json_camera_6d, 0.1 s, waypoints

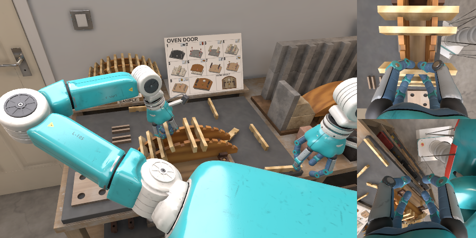R 332 119 612, -13 74 66, -91 17 -37, 37, tips 0 -25 123, 25 0 123, 0 25 123, -25 0 123. L -37 42 783, 24 69 69, 83 22 -51, 13, tips 0 12 121, 13 0 122, 0 -14 123, -15 0 122. Base. Camera 1551, 3 -77 -64
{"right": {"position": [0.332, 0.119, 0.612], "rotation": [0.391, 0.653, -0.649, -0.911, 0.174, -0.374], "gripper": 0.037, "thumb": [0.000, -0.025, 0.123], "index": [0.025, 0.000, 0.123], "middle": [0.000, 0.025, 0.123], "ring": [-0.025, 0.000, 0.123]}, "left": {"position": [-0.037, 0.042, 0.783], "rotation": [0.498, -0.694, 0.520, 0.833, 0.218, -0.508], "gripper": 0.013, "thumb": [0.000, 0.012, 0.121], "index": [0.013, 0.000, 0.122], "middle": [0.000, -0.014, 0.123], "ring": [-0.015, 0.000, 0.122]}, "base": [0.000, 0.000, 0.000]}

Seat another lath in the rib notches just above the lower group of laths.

{"right": {"position": [0.333, 0.119, 0.612], "rotation": [0.387, 0.653, -0.651, -0.912, 0.168, -0.373], "gripper": 0.037, "thumb": [0.000, -0.026, 0.123], "index": [0.025, 0.000, 0.124], "middle": [0.000, 0.025, 0.123], "ring": [-0.025, 0.000, 0.124]}, "left": {"position": [-0.034, 0.051, 0.792], "rotation": [0.495, -0.700, 0.514, 0.838, 0.228, -0.496], "gripper": 0.000, "thumb": [0.000, -0.012, 0.103], "index": [-0.024, -0.002, 0.089], "middle": [0.001, 0.026, 0.086], "ring": [0.022, -0.002, 0.087]}, "base": [0.000, 0.000, 0.000]}
